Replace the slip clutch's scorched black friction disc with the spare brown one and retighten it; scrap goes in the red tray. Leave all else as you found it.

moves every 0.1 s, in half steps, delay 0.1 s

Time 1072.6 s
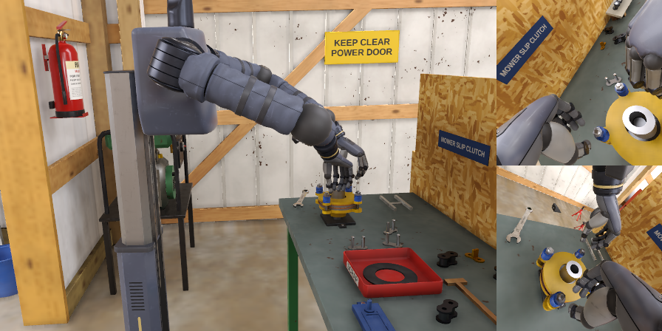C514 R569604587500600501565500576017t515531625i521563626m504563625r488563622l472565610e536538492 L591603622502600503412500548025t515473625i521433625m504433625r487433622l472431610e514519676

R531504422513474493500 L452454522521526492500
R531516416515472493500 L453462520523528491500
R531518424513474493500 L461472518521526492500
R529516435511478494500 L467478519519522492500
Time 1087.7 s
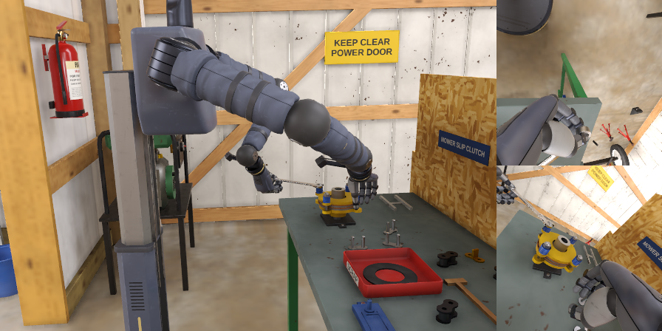C514 R581608559507598519536480591017t515531625i521563626m504563625r488563622l472565610e531533467 L524612642562513578511401508000t516460624i520449624m502445625r487448622l473431610e528531657

hold
hold
L509500514500508500500e488492521
L520500528500518500500e474484542
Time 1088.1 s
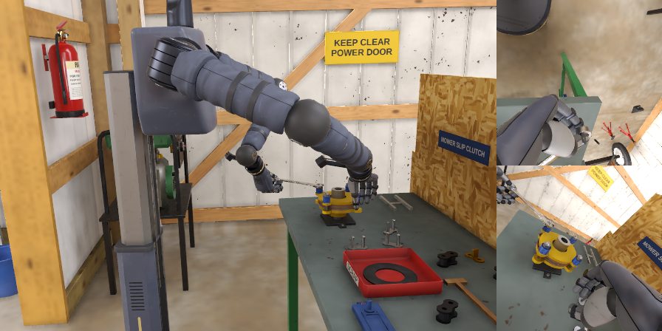C514 R581608559507598519536480591017t515531625i521563626m504563625r488563622l472565610e531533467 L524612643564513576510401508000t516460624i520449624m502445625r487448622l473431610e527531658

L529500541500526500500e456478562
L536500546500532498500e438474576
L542500546500534498500e430470576
L546500546500536500500e428466568
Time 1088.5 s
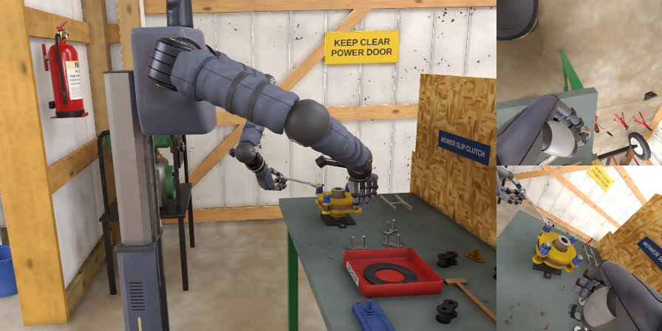C514 R581608559507598519536480591017t515531625i521563626m504563625r488563622l472565610e531533467 L531612650578513561512401505000t516460624i520449624m502445625r487448622l473431610e518527670

L552498542500536500500e429464560
L553500538500536500500e426464556
L556500535500538498500e428470546
L562498532500538498500e431472539
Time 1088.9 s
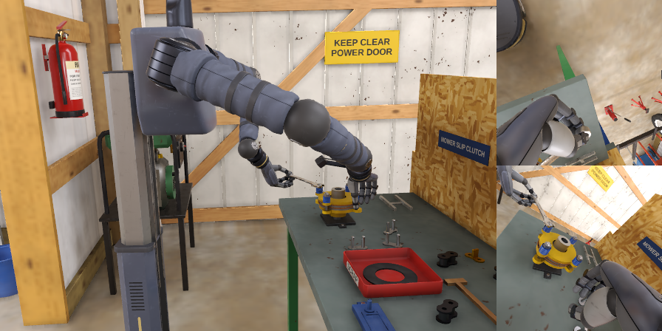C514 R581608559507598519536480591017t515531625i521563626m504563625r488563622l472565610e531533467 L540612657591513538513401502000t517460624i520448624m502445625r487448622l473431610e503521683

L565498529500536500500l500493500e441478529
R504502499500498500500 L564498523500534500500e457482519
R504502499 L555498517500528500500e466490513
R502502500500500500500 L546498513500522500500e475494509
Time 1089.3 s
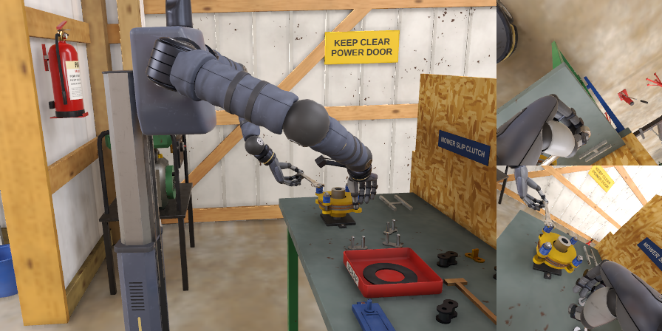C514 R581608559507598519535480591017t515531625i521563626m504563625r488563622l472565610e531534467 L551612661598512514513401498000t517460624i520448624m502445625r487448622l473425610e491516689

L532498508498514500500
hold
hold
hold
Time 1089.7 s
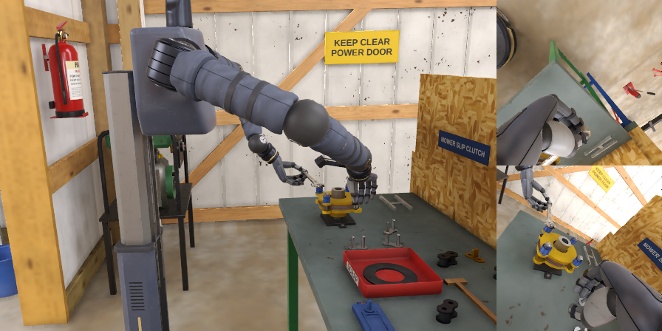C514 R581608559507598519535479591017t515531625i521563626m504563625r488563622l472565610e531534467 L554612662599513506513401497000t517460624i520448624m502445626r487448623l473424610e487515691

L519498502
L523498503500504500500
L527498503500508500500
L527498503500508500500
L527498503500506500500e496502501
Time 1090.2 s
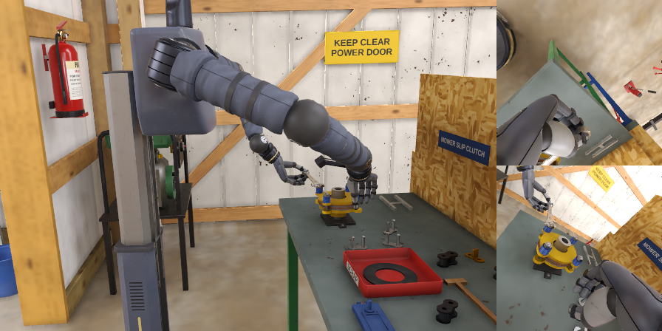C514 R581608559507598519535479591017t515531625i521563626m504563625r488563622l472565610e531534467 L556612662599513503513401497000t517460624i520448624m502445626r487448623l473424610e487515691

L527498503500506500500e492504502
R504502499 L527498503500508498500
L531498502500508498500
L531500502498508500500
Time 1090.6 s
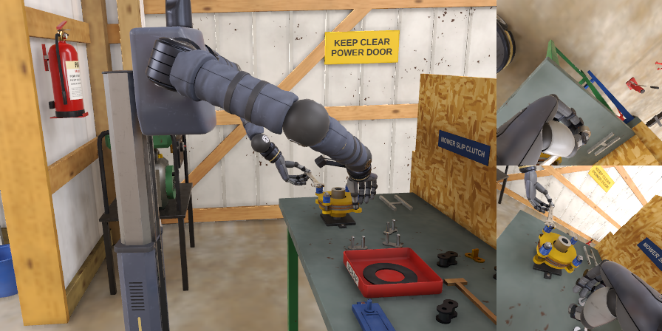C514 R581608559507598519535479591017t515531625i521563626m504563625r488563622l472565610e531534467 L558612662599512498512401496000t517459624i520448624m502445626r487448623l473424610e485516691

L531498502498508500500
L529496500500508500500
L529496500500506500500
L529498500500506500500
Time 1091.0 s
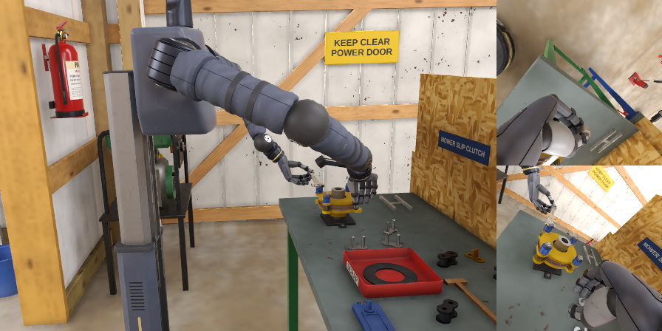C514 R581608559507598519535480591017t515531625i521563626m504563625r488563622l472565610e531534467 L561612663599512492512401495000t517459623i520448624m502445626r487448623l473424610e485515691

L529498500500508500500
L529498500498508500500e498502500
L530498498498508500500
L530498498500506500500
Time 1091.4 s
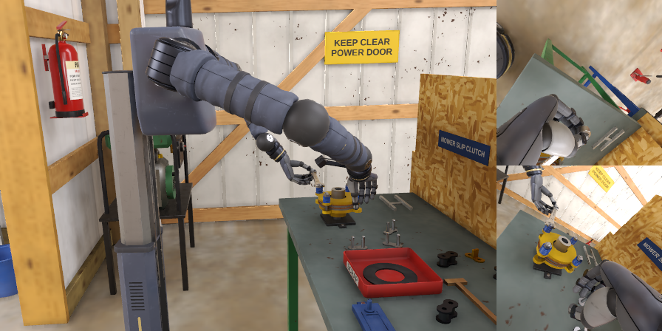C514 R581608559507598519535480591017t515531625i521563626m504563625r488563622l472565610e531534467 L563612663598512487512401495000t517459624i520448624m502445626r487448623l473424610e485516691

L530496498500506500500
L530496498500508500500
L530498498500508500500
L530498496498508500500
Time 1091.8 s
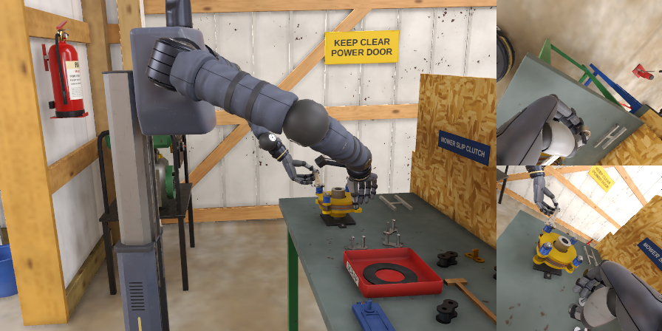C514 R581608559507598519535480591017t515531625i521563626m504563625r488563622l472565610e531534467 L565612662598513483512401494000t517459623i520448624m502445626r487448623l473424610e485516691

L530498496498508500500
L530498496500508500500
L530496496500508500500
L531496493500506500500
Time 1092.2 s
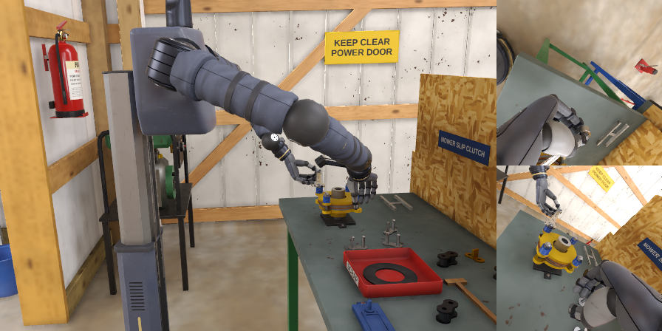C514 R581608559507598519535480591017t515531625i521563626m504563625r488563622l472565610e531534467 L568612662596513477511401493000t517459623i520448624m502445626r487448623l473424610e486516691

L531496493500506500500
L531498493498508500500
L531498493498508500500
L531496492500508498500
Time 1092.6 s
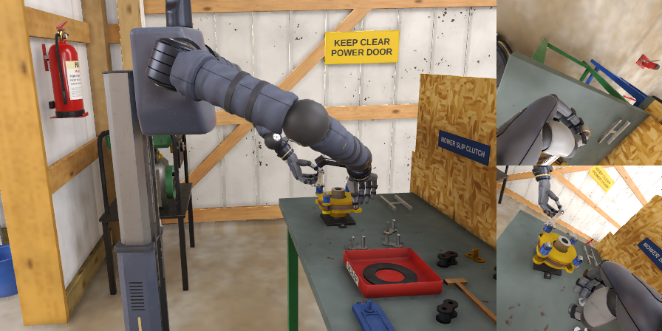C514 R581608559507598519535480591017t515531625i521563626m504563625r488563622l472565610e531534467 L570612662595513472511401493000t517459623i520448624m502445626r487448623l473424610e486517691

L531496492500508498500
L531498492500508500500
L532496489498508500500
L532496487498508500500
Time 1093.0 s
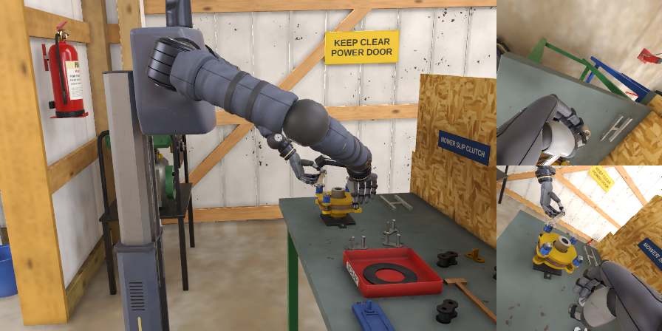C514 R581608559507598519535480591017t515531625i521563626m504563625r488563622l472565610e531534467 L573612661593512466510401492000t517459623i520448624m502445626r487448623l473424610e486518691

L504500497500500500500
L500500500
hold
hold
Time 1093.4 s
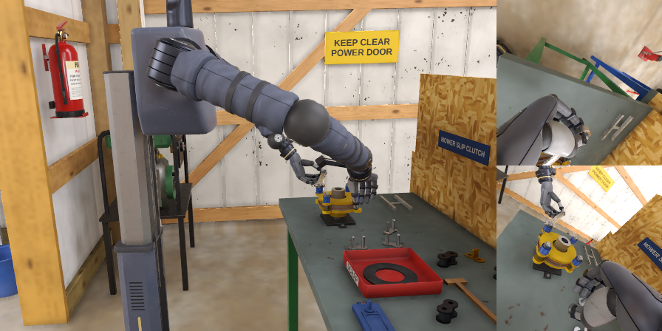C514 R581608559507598519536480591017t515531625i521563626m504563625r488563622l472565610e531534467 L573612661593512465510401492000t517459624i520448624m502445626r487448623l473424610e486519691

L506496499
R500500502 L506498499
hold
L510498498
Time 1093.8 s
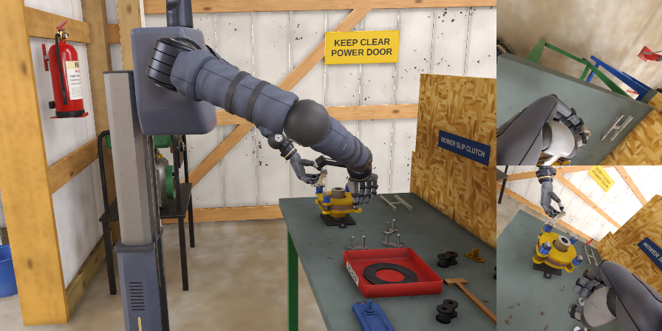C514 R581608559507598519536480591017t515531625i521563626m504563625r488563622l472565610e531534467 L573612661593512465510401492000t517460624i520448624m502445626r487448623l473424610e485519691

L518496496498502502500
L523496493498504502500
R502500498 L529498492498504502500
R504502497 L529498492498504502500
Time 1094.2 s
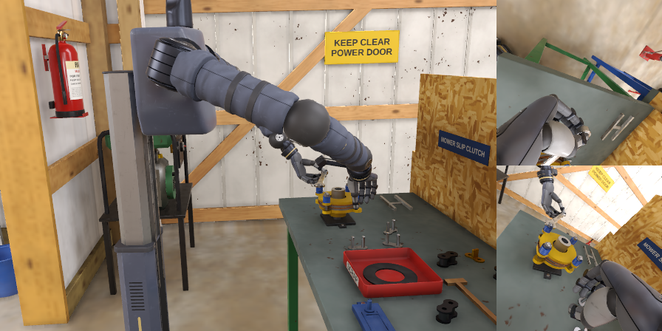C514 R581608559507598519535480591017t515531625i521563626m504563625r488563622l472565610e531534467 L574612661592513464511401492000t517459623i520448624m502445626r487448623l473424610e486519691

L525498493
hold
L521498494500500500500
hold
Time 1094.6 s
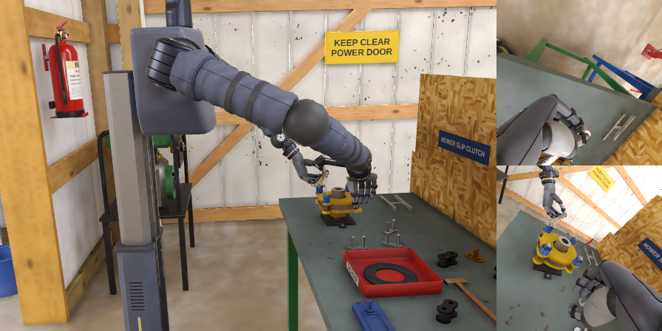C514 R581608559507598519535480591017t515531625i521563626m504563625r488563622l472565610e531534467 L575612661592514462512401492000t517459623i520448624m502445626r487448623l473424610e486520690

hold
hold
L524498487498502500500
L529498484498506500500e495524495
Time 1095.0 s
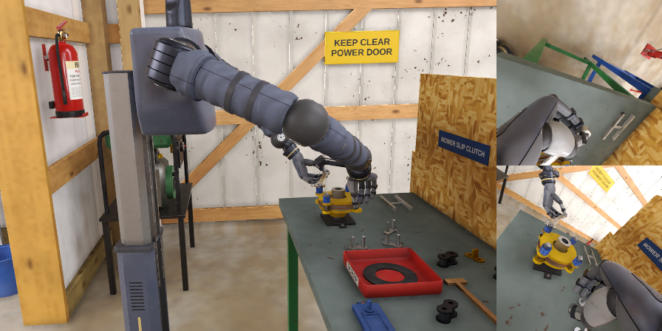C514 R581608559507598519535480591017t515531625i521563626m504563625r488563622l472565610e531534467 L575612661592514462511401492000t517459623i520448624m502445626r487448623l473424610e486520690

L530498486498508500500e481536496
L527498490500506502500e483536495
L529498490500506502500e492530493
L529498490498508500500e498526492
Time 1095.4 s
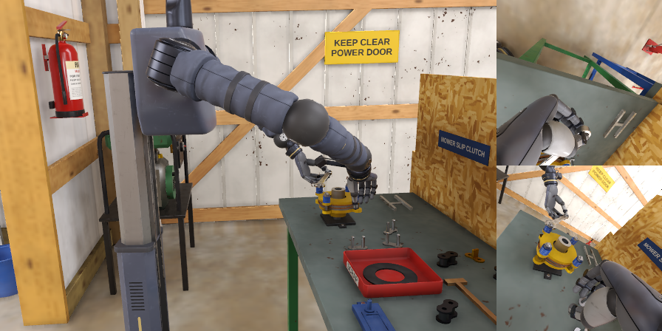C514 R581608559507598519535480591017t515531625i521563626m504563625r488563622l472565610e531534467 L577612660589514458511401490000t517459623i520448624m502445626r487448623l473424610e482525690

L529498490498508500500e500526492
L528500488498506500500e504522491
L528498488498506500500e509520492
L528498488498508500500e511518492
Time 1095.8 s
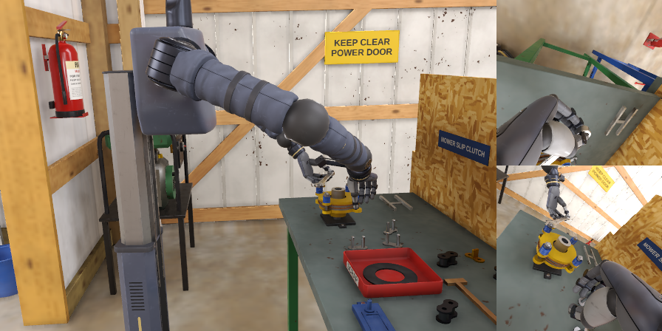C514 R581608559507598519535480591017t515531625i521563626m504563625r488563622l472565610e531534467 L580612659587514453511401490000t517459623i520448624m502445626r487448623l473424610e480530689

L528498488500508500500e511516492
L528498486500506500500e512516491
L528498486498506502500e514514491
L526498486498506502500e514514491
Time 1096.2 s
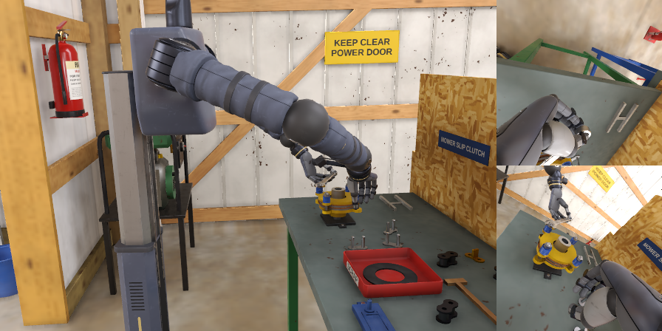C514 R581608559507598519535480591017t515531625i521563626m504563625r488563622l472565610e531534467 L582612658584514448510401490000t517459623i520448624m502445626r487448623l473424610e481533688

L526498486498506500500
L528498486498506500500
L529498484500508500500
L529496484500508500500
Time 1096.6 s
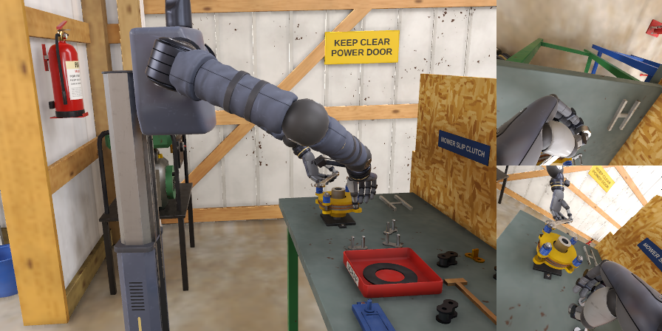C514 R581608559507598519535480591017t515531625i521563626m504563625r488563622l472565610e531534467 L584612657582514444509401490000t517459623i520448624m502445626r487448623l473424610e482535686

L529498484498506500500
L527498484498506500500
L527496484500508500500
L529496482500508502500
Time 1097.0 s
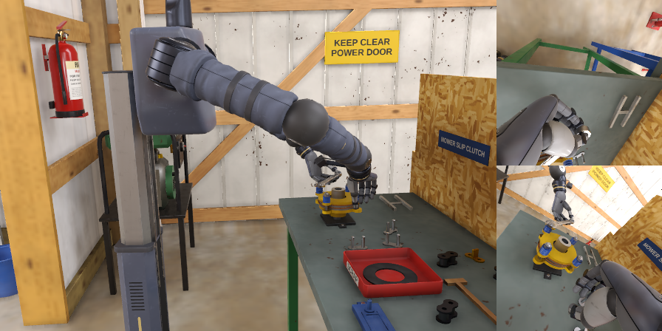C514 R581608559507598519535480591017t515531625i521563626m504563625r488563622l472565610e531534467 L586612656578513439509401489000t517459623i520448624m502445626r487448623l473424610e483538685

L529498482498506502500
L529498482498506500500
L530496479500508500500
L530496477500508500500
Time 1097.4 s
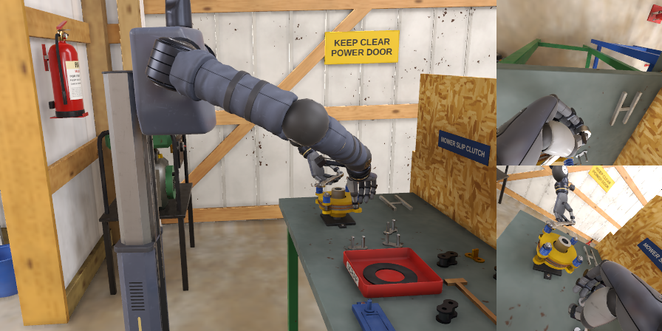C514 R581608559507598519535480591017t515531625i521563626m504563625r488563622l472565610e531534467 L588612655575513435508401489000t517459623i520448624m502445626r487448623l473424610e485539684

L528498480498506500500
L528498480498506502500
L528496478500508502500
L528496478500508500500
